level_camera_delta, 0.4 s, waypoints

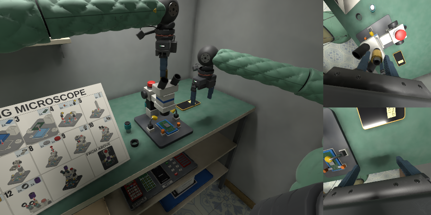R 196 364 672, 0 100 0, 83 0 56, 106. L 8 198 595, -2 100 2, 14 -1 99, 40. Base. Camera 1296, 0 52 85, 100 0 0

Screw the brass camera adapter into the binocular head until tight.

R500500500 L500500499501403498500 B500500500
